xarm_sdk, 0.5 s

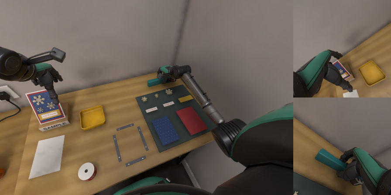R 622 -355 31, 22 -1 -98, 98 -1 22, 28, tips 15 25 124, 24 68 126, 7 68 126, -10 40 66, -21 39 60. L 516 144 223, 0 0 -100, -100 0 0, 96, tips 15 12 123, 24 -105 124, 6 -106 125, -10 -40 66, -21 -39 60. Base. Camera 110 -30 557, 59 -26 -76, -37 -93 3
right.set_servo_cartesian([622.4, -355.0, 30.8, 167.3, 0.3, 89.4])
right.set_gripper_position(247)
right.move_thumb(15.2, 25.1, 124.5)
right.move_index(23.7, 67.7, 125.7)
right.move_middle(6.6, 68.3, 125.6)
right.move_ring(-9.8, 40.3, 66.3)
right.move_little(-20.8, 39.1, 59.7)
left.set_servo_cartesian([516.1, 144.5, 223.3, 180.0, 0.0, -90.0])
left.set_gripper_position(850)
left.move_thumb(15.1, 12.3, 123.0)
left.move_index(23.9, -105.4, 124.4)
left.move_middle(6.0, -106.1, 125.3)
left.move_ring(-9.6, -40.3, 66.5)
left.move_little(-21.4, -39.2, 59.7)
base.move(0.0, 0.0, 0.0)

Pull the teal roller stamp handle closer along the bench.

right.set_servo_cartesian([622.3, -355.1, 34.0, 167.4, 0.3, 89.4])
right.set_gripper_position(83)
right.move_thumb(17.1, 51.0, 115.3)
right.move_index(21.8, 54.1, 121.3)
right.move_middle(5.6, 56.2, 120.3)
right.move_ring(-9.7, 40.3, 62.0)
right.move_little(-20.4, 39.1, 55.8)
left.set_servo_cartesian([516.1, 144.5, 223.0, 180.0, 0.0, -90.0])
left.move_thumb(15.0, 11.9, 123.1)
left.move_index(23.1, -105.6, 124.3)
left.move_middle(6.0, -106.2, 125.3)
left.move_ring(-9.7, -40.4, 66.4)
left.move_little(-21.3, -39.2, 59.7)
base.move(0.2, 0.1, 0.0)
